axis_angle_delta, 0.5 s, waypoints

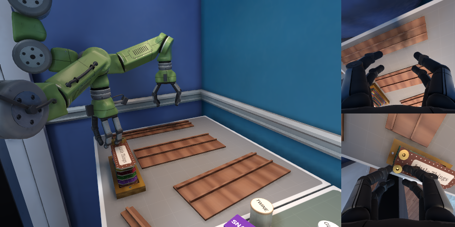R 237 76 95, 0 0 -100, 44 -90 0, 21, tips 18 -18 146, 18 19 147, -18 17 146, -18 -17 146. L 515 287 140, 0 0 -100, 94 -35 0, 67, tips 18 42 147, 18 -42 146, -18 -42 147, -18 42 147. Base. Camera 241 -589 386, 30 90 -31, 94 -33 -5

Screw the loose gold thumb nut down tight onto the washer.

right position: 0.6 -0.7 0.0; rotation: 0.00 0.00 1.00 32.5; gripper: 2.1; thumb: 0.0 0.0 0.0; index: 0.0 0.0 0.0; middle: 0.0 0.1 0.0; ring: 0.0 -0.1 0.1
left position: 0.0 0.0 0.0; gripper: 6.8; thumb: 0.0 0.0 0.0; index: 0.0 0.0 0.0; middle: 0.0 0.0 0.0; ring: 0.0 0.0 -0.1
base: 0.0 0.0 0.0
